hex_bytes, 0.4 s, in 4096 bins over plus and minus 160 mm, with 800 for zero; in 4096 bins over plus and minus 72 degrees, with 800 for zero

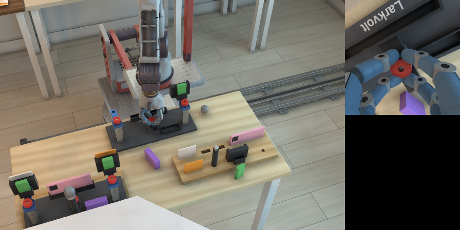R -81 1228 1094, 0 100 0, 99 0 -14, 1, tips 19 -11 146, 18 6 147, -18 6 146, -18 -8 146. Base. Camera 1311, 0 74 67, 100 0 0

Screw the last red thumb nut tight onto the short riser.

7F47FB8028027FDDBAFFF800800800800800800800800800800800800800800800
